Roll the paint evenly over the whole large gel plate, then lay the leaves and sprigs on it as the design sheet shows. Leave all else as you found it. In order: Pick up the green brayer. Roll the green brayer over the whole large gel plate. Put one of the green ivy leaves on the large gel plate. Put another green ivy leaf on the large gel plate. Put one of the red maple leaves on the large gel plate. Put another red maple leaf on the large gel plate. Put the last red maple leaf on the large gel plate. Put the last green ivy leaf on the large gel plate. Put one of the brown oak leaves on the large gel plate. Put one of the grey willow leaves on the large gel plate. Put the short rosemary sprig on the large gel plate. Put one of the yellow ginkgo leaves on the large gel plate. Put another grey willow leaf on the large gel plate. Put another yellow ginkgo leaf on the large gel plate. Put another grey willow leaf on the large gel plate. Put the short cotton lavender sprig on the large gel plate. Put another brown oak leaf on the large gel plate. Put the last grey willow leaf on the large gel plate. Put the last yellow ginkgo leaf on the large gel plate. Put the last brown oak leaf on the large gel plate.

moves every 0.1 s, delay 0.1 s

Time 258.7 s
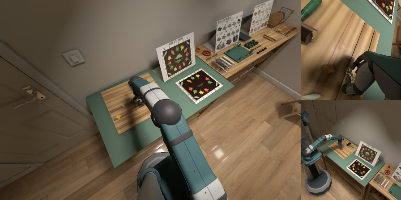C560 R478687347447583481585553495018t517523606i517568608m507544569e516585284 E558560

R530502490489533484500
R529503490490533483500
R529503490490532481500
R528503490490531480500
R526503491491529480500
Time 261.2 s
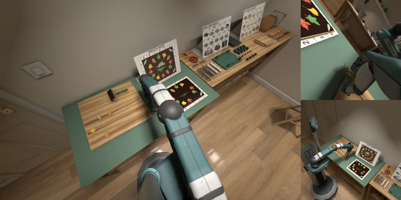C560 R504689339485598490554500416018t517523607i517567608m507544568e518599289 E558560

B574500501
B572500500
B570500500
B568500500
B565500501
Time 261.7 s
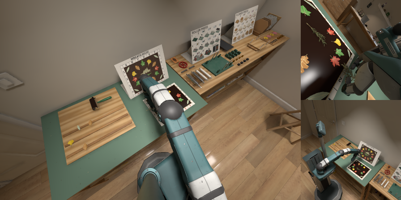C560 R504689339485598490554500416018t517523607i517567608m507544568e518599289 E558560

B560500501
B554500500
B548500500
B541500500
B533500500
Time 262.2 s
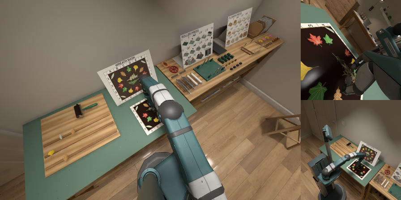C560 R504689339485598490554500416018t517523607i517567608m507544568e519599289 E558560

B525500500
B517500501
B508500500
hold
hold
